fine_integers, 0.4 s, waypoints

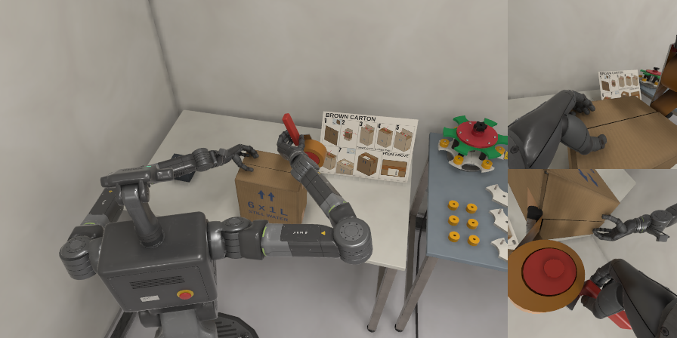R 417 -473 1223, 90 -44 4, 40 77 -50, 15, tips 20 31 124, 21 62 125, 4 60 126, -13 58 120, -28 57 109. L 487 -307 1050, -17 -70 -70, -89 41 -19, 52, tips 19 -15 124, 21 -83 125, 4 -83 125, -11 -96 121, -25 -90 109. Base. Camera -660 -279 2228, 69 -2 -73, -10 -99 -7
41682,-47255,122271,-553,15778,-7693,1549,2017,3057,12376,2061,6193,12545,421,6019,12551,-1272,5819,11961,-2783,5683,10946,48729,-30668,105007,12533,-21402,7551,5235,1891,-1541,12444,2085,-8252,12528,440,-8301,12501,-1107,-9604,12089,-2515,-8965,10889,0,0,0

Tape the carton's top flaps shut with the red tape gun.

43428,-43615,121694,-1451,15828,-8373,44,1791,5961,11174,2057,4494,11945,419,5225,12252,-1162,5402,11861,-2776,5751,10942,48657,-30664,104342,12561,-21350,7392,5658,1552,-1097,12387,2081,-8273,12528,441,-8320,12503,-1223,-9541,12136,-2741,-9045,10866,-9,13,-1
